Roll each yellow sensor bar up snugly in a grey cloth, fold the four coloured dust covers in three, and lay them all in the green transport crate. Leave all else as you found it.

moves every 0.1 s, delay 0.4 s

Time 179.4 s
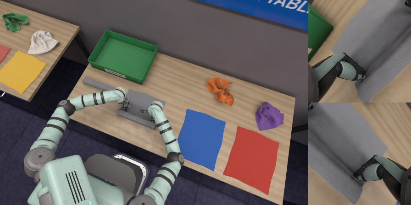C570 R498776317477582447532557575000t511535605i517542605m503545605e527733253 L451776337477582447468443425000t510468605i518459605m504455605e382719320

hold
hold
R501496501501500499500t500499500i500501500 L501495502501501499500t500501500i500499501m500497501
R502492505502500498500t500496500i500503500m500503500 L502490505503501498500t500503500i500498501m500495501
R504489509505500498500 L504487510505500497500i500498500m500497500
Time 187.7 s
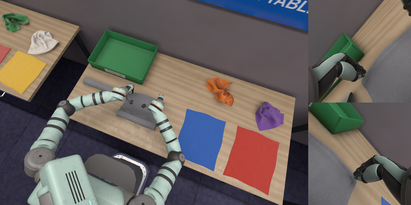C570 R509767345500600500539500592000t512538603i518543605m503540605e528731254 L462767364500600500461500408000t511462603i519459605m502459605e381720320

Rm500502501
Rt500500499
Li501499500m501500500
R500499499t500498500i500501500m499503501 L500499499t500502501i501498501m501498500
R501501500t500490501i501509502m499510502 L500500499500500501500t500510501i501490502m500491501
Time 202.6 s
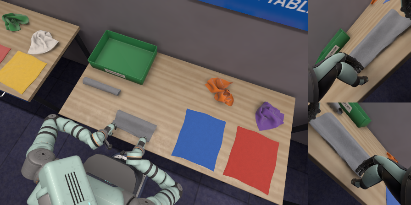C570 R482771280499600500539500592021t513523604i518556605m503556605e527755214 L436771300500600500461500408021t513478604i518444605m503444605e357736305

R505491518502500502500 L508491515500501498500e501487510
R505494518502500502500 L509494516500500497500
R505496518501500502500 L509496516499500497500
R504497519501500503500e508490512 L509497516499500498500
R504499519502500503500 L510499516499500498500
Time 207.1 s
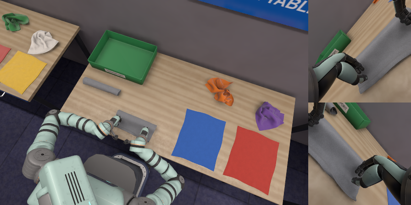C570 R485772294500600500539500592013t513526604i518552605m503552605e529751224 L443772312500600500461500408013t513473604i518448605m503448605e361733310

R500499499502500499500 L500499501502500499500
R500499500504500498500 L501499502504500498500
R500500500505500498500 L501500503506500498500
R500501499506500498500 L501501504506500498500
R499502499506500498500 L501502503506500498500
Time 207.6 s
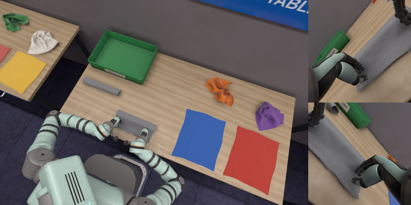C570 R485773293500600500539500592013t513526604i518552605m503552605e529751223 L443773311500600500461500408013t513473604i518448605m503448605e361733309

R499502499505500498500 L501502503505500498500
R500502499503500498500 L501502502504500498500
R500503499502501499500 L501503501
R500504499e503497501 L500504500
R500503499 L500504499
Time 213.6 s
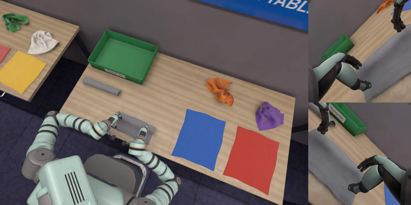C570 R483761296492599506538498592050t513508604i518571605m503571605e525753225 L445761314510599498461503408050t513492605i518430605m503430605e360732310

L500498499
hold
hold
R501500500 L501500501
R502501503 L502502503
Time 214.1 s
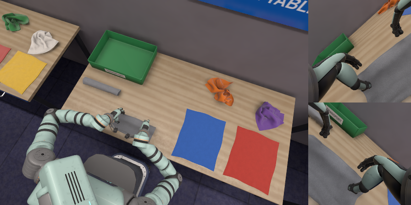C570 R484760301487599505539501592050t513508604i518571605m503571605e526751228 L448760318513599494461500408050t513492605i518430605m503430605e360730311

R504504506 L504504505
R505507508501500500500 L505507507
R505509507 L504509507501500500500
R503511504 L502511504
R501512502 L501512502
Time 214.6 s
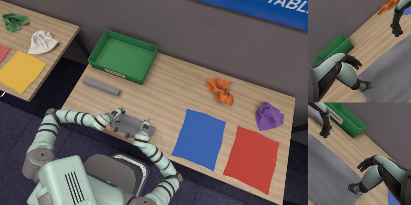C570 R485762303487599505539501592050t513508604i518571605m503571605e526751229 L449762320513599494461500408050t513492605i518430605m503430605e361730311

R500513500 L500513501
R500514499 L500514500
R500514499e503499496 L500514499
R500511499 L500511499
R500508499 L500508499
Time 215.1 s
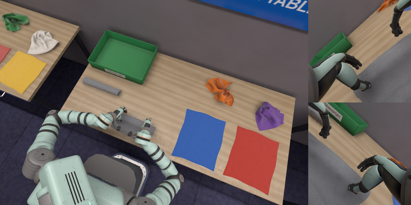C570 R487769306487599505538500592050t513508604i518571605m503571605e528750227 L451769323513599495461500408050t513492605i518430605m503430605e361733309

R500505499 L499505499
hold
hold
hold
hold
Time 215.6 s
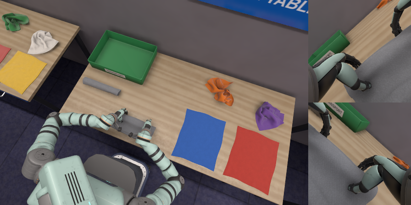C570 R487775306487599506539500592050t513508604i518571605m503571605e529751225 L451775323513599495461500408050t513492605i518430605m503430605e361735307

hold
L500498499
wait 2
Rt500502500i500499500m500499500 Lt500499500m500501500
Rt500506500i500495500m500495500 Lt500494500i500505500m500505500
hold
Rt500505500i500495500m500495500 Lm500505500
Rt500504500i500495500m500495500 Lt500496500i500505500m500505500
Rt500504500i500495500m500495500 Lt500496500i500505500m500505500
Rt500504500i500495500m500495500 Lt500496500i500505500m500505500
Rt500504500i500495500m500494500 Lt500496500i500506500m500505500
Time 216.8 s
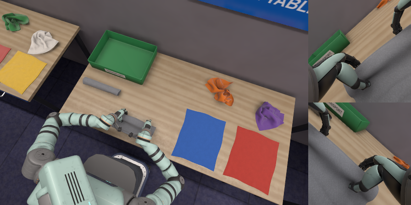C570 R487775306487599506539500592041t513513604i518566605m503566606e529751225 L451775323513599495461500408041t513487605i518434605m503434605e360735307

Rt500504500i500495500m500494500 Lt500495500i500506500m500506500
Rt500505500i500495500m500494500 Li500506500
Rt500501500i500494500m500493499 Lt500498499i500507499m500507499
Ri500494500m500497499 Li500508499m500507499
Ri500493500 Lt500495499i500504499m500503499
Rt500502499i500492499 Lt501486498i499507498m500503498
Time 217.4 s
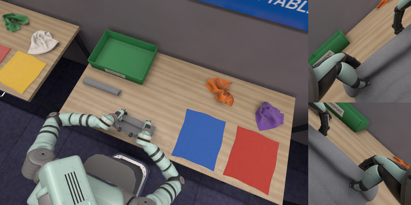C570 R487775306487599506539500592034t513514605i518561606m503560606e529751225 L451775323513599495461500408034t513486605i518440606m503440606e361735307

Rt500504499i499496499m500498499 Lt501478496i499511496m500505497
Rt501512498i499491497m500495498 Lt502475495i499514496m500507497
Rt501520497i499487496m500494498
Rt501524495i499484495m501492497
Rm501493498
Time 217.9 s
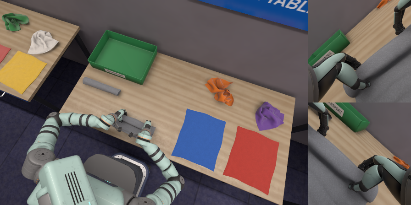C570 R487775306487599506539500592034t513511605i518558606m503557606e529751225 L451775323513599495461500408033t512488605i518443606m503442606e361735307

hold
hold
hold
hold
hold
L500498501
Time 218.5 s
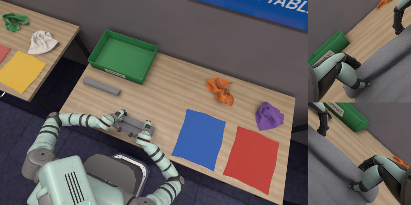C570 R487775306487599506539500592033t513511605i517557606m504557605e529751225 L451775322513599495461501408033t512488605i517443606m503443605e360735307

Rm500492497
hold
Rt501524495
hold
Rm500493498
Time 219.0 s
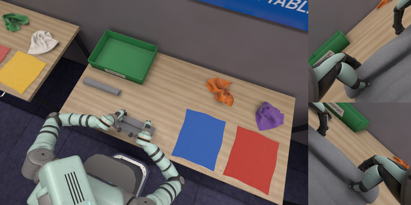C570 R487775306487599506539500592033t513511605i517557606m504557605e529751225 L450775322513599495461501408033t512488605i517443606m503443605e360735307

hold
hold
hold
hold
hold
hold
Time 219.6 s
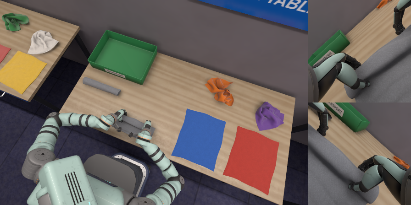C570 R487775306487599506539500592033t513511605i517557606m503556605e529751225 L450775322513599495461501408033t512488605i517443606m503442605e360735307

hold
R500496500 L500496499
R500492500 L500493499500499500500e502496504
R499488500500500500500 L500489499t501489499i500506499m500502500
R499485500 L500486499t502482497i500511497m501505499
R500484500 L500484499t503475494i500516495m501508497
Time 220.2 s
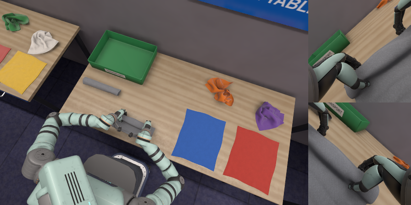C570 R487775306487599506539500592033t513511605i517557606m503556605e529751225 L450775323513599494461500408033t512488605i517443606m503443605e360735308

R500485500 L500483499
R500485499 L501484499
R500484499 L501484499
R500484500 L500484499
R499485501 L500484500
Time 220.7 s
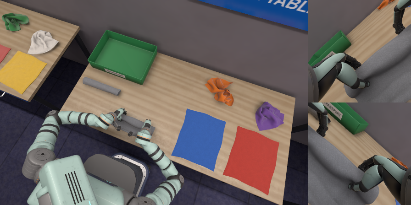C570 R487769306487599506539500592033t513511605i517557606m503556605e528750227 L450769323513599494462499408033t511487605i518443606m504442605e361732310

R500485502 L501485501
R501485502 L501485502
R501485503 L502485504
R502486504 L502486505
R502489504e502494509 L502488504
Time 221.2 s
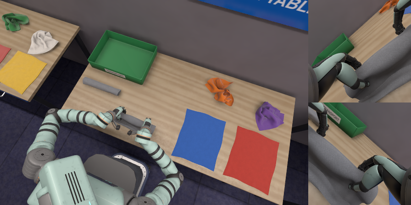C570 R487761307487599506539500592033t513511605i517557606m503557606e527749231 L451761323513599495462500408032t511487605i518443606m504442605e362729312

R501491503e502495507 L501491502
Rt500507499i500497499m500498499e501497504 L501494501
Rt500514498i500492498m500496498
Rt501521496i500488496m500493497
Rt501525495i500485495m500492497
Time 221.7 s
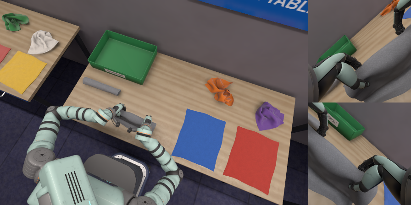C570 R488755309487599506539500592033t513511605i517557606m503557606e527747235 L452755325513599495462500408032t511487605i519443606m504442605e364726315

hold
hold
hold
Ri499485496
hold
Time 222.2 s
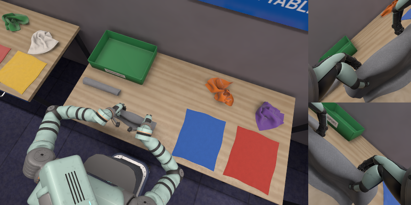C570 R488754309487599506539500592033t513512604i518557605m503557605e527747235 L452754325513599496462501408032t511486605i519443606m504442605e364726314

hold
hold
hold
hold
hold
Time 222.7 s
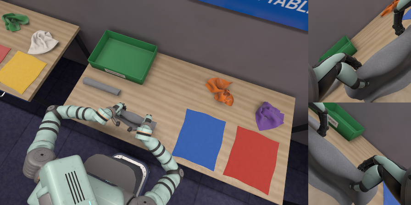C570 R488754310487599506539500592033t512512605i517558606m503557605e527747235 L452754326513599495462500408032t512486605i519443606m504442605e364726315

hold
hold
hold
hold
hold
hold
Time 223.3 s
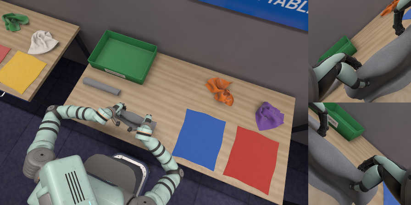C570 R488754310487599506539500592033t511512605i517557606m503557605e527747235 L452754326513599495462500408032t513486605i519443606m504442605e364726315

hold
hold
hold
hold
hold
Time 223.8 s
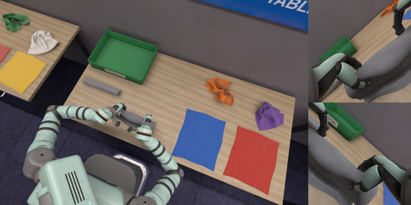C570 R488754309487599506539500592033t511512605i517557606m503557605e527747235 L452754326513599495462500408031t513486605i519443606m504442605e364726315

hold
hold
hold
hold
hold
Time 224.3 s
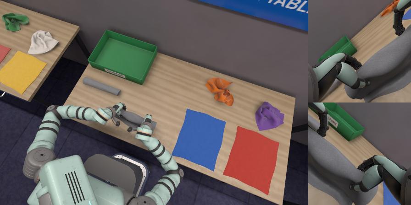C570 R488754310487599505539500592033t511512605i517557606m503557605e527747235 L452754326513599495462500408031t513486605i518443606m504442605e364726315

hold
hold
hold
hold
hold
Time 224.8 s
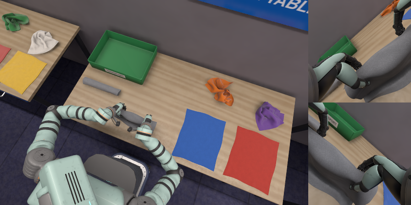C570 R488754310487599506539500592033t511512605i517557606m503557605e527747235 L452754326513599495462500408031t513486605i518443606m504442605e364726315

hold
hold
hold
hold
hold
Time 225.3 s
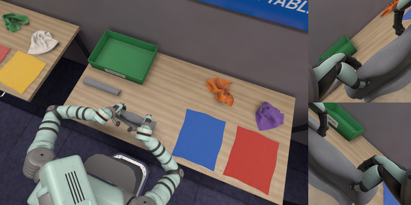C570 R488754310487599505539500592033t511512605i517557606m503557605e527747235 L452754326513599495462500408031t514486605i518443606m504442605e364726315

hold
hold
hold
hold
hold
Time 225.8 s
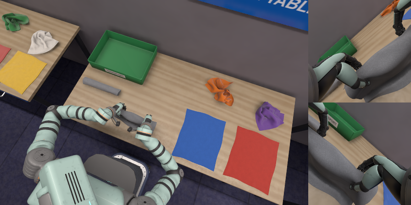C570 R488754309487599506539500592033t511512605i517557606m503557605e527747235 L452754326513599495462500408031t514486605i518443606m504442605e364726315

hold
hold
hold
hold
hold
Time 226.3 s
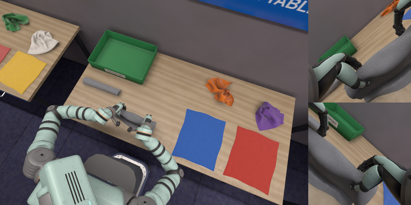C570 R488754310487599506539500592032t511512605i517557606m503557606e527747235 L452754326513599495462500408031t514486605i518443606m504442605e364726315

hold
hold
hold
hold
hold
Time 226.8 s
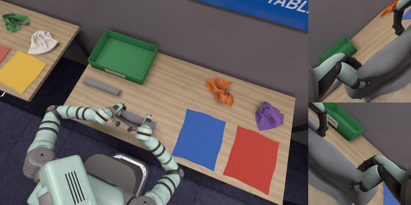C570 R488754310487599506539500592032t511512605i517557606m503557605e527747235 L452754326513599495462500408031t513486605i519443606m504442605e364726315

hold
hold
hold
hold
hold
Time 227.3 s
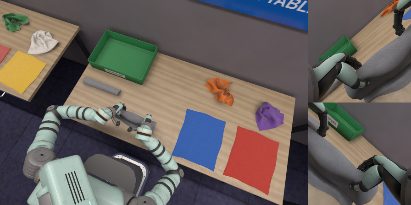C570 R488754310487599505539500592032t512512605i517557606m503557605e527747235 L452754326513599494462500408031t513486605i519443606m504442605e364726315

hold
hold
hold
hold
hold
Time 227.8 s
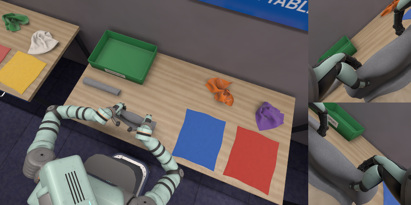C570 R488754309487599506539500592033t512512605i517557606m503557605e527747235 L452754326513599495462500408031t512486605i519443606m504442605e364726315

hold
hold
Lt502477495i499514496m500507498
hold
Lt502478495
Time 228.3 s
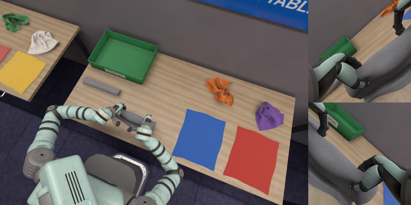C570 R488754310487599506539500592033t512512605i517557606m503557605e527747235 L452754326513599495462500408031t512486605i519443606m504442605e364726315

Lm500507498
Lt501493498i499505498m500504499
Rt501517497i500490497m501493498 Lt499510504i500495503m499499502
Rt501512498i500493498m501495499 Lt499507504i500497503m499501502
Rt501511499i500494498 Lt499505504m500502502
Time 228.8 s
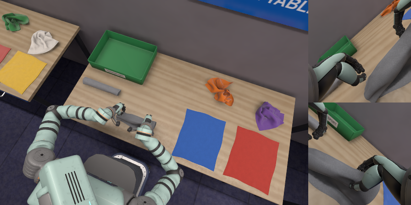C570 R488754309487599506539500592031t512513605i517556606m503558605e527747235 L452754326513599495462500408002t514467601i518456602m504448604e364726315

Lt499499501i500503501m500504500
Lt500495500i500505500m500505500
Lt500494500i500505500m500505500
Lt500495500m500505500
Rt501513498i500493498 Lt500495500m500504500
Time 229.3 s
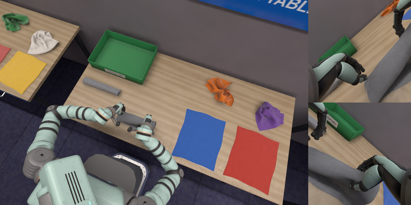C570 R488754310487599506539500592032t513513605i517556606m503558606e527747235 L452754326513599495462500408008t513472605i518453605m503451605e364726315

Rt501514498m500494498 Lt500496499i500504499m500502499
Rt501515497i500492498 Lt501489496i499508497m500504498
Rt501513498i500493498 Lt502482492i499513494m501506497
Lt501491497i499507497m500503499
Lt501497499i501503499m500500501
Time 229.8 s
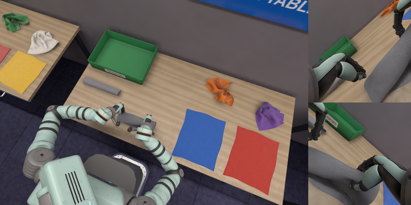C570 R488754310487599506539500592031t513513605i517555605m503558606e527747235 L452754326513599495462500408000t513466605i518457606m503457605e364726315

Lt501498499i502503499 B501499500
B500500500
Li500503499m500501499
hold
hold
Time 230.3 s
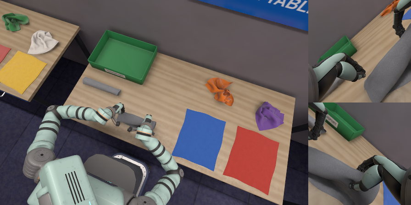C570 R488754310487599506539500592031t513513605i518555605m503558606e528747235 L452754326513599495462500408000t512465604i518457606m503459605e364726315

hold
hold
hold
hold
hold
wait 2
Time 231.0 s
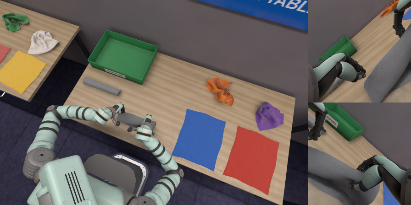C570 R488754310487599506539500592031t513513605i518555605m503558606e527747235 L452754326513599495462500408000t512465604i518458606m503459605e364726315

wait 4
R500502499 Lt501500500i500501500m500498501
R501505499 L499499499t500512501i501488502m500491501
R502508499 Lt500526501i500475501m500476502
R502512500 L498499498t500530500i500470499m500468500
R502513500t500514498 L498500498i499479498
R503512500t501516497i500492498m500493498 L498500498i499486497
R503512501t501518497i499490498 L498500498i499494499
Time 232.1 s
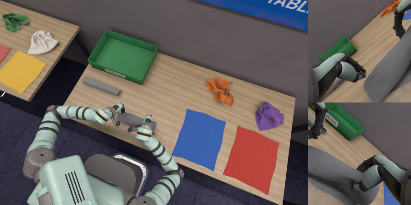C570 R489756310487599506539500592031t513513605i518555605m503558606e528747234 L452754326513599495462500408004t512470604i519453607m503454605e364726315

R503513501t501520496i499489497m500492497 L498501497
R503513501t501522495i499488496m501491496 L498501497m500499500
R502513501t502523495i500487496 L498501497
R502513500t502517497i500491497m501493497 L497501496
R501512499t501511499i500495499m500495499 L497501496
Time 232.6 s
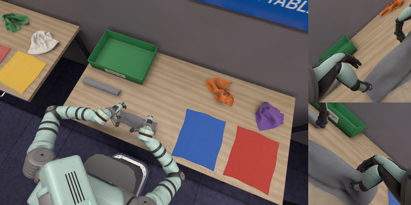C570 R490764310487599506539500592031t512513605i518555605m503558607e529748230 L451755325513599495462500408059t512496604i518425605m503425605e363726314

R500509499 L498500497
R500506499 L498499497
Rm500495498
R500503499
hold
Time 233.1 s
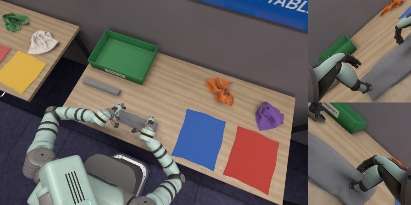C570 R492772311487599506539500592031t512513605i518555605m504557606e529749228 L450756324513599495462500408060t512497604i517425605m503424605e361727313

R500502499
Rt501515498i499493498
Rt501516498m500495499
Rt502517498i500492498 L500499499
Rt502518497i500491497m500494498
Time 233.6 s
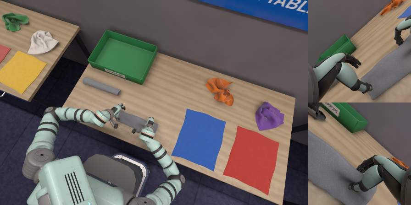C570 R492773311487599506539500592033t512511605i518556606m503556606e529750227 L449756324513599495462500408060t512497604i517425605m503424605e361727313

Rt502519497i500490497
Rt502520496m500493498
Rt502519497i499491498m500494498
Rt501511499i500500499m500502500
Rt501499500i500512500m500512500
